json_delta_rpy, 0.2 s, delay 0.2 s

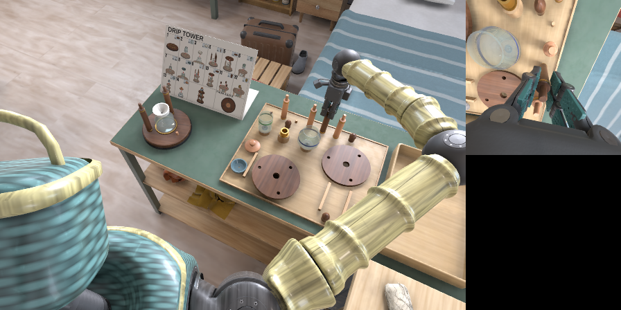R 809 -542 141, -1 0 -100, 87 -50 -1, 21. Camera 1 -215 1065, 54 3 -84, 3 -100 -2

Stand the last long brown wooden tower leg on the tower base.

{"arm": {"position": {"x": -0.3, "y": -0.3, "z": 29.7}, "grip": 0.00}}
